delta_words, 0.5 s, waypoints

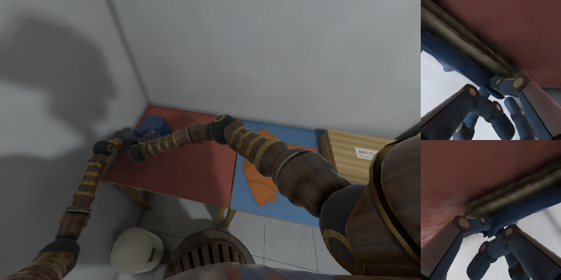R -307 835 609, 5 65 76, -22 -73 64, 4, tips 0 -8 178, -26 0 113, 3 15 180, -141 0 160. L -445 835 637, 16 63 76, -24 77 -58, 5, tips 0 10 179, -26 0 113, -1 -14 179, -50 0 179. Base. Camera 891, 0 81 58, 100 0 0

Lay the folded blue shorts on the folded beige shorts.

R left 1 down 3 near 5 close 4t500507495i501500500m496486492r501500500 L down 3 near 4 tipaway 0 close 5t500482488i500500501m501513493r500500500 B500500500
